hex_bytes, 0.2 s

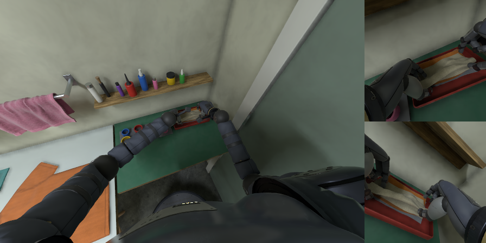R 110 597 519, -18 92 35, -27 -39 88, 19, tips 15 23 125, 15 71 126, 7 43 74, -10 40 66, -21 39 59. L -13 628 473, 36 93 12, 30 0 -95, 21, tips 15 -21 125, 15 -71 126, 6 -43 74, -10 -40 66, -22 -39 60. Base. Camera 652, 0 81 59, 100 0 0

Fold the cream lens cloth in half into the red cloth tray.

8037E67B08B980E805CB88008008008008008008008008008008008008008008008098007E3800800800CAB800800800800800800800800800800800800800800800800800800
